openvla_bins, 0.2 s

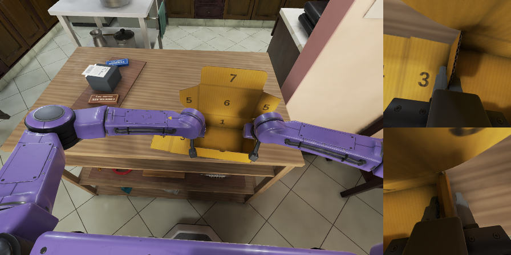R 233 29 708, 4 13 99, 99 14 -6, 34. L 7 22 730, 6 16 98, 99 11 -8, 7. Base. Head 3 55. Camera 1454, 0 -57 -82

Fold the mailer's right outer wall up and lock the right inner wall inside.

125 126 130 129 126 126 64 128 128 128 128 128 128 0 128 128 128 128 128
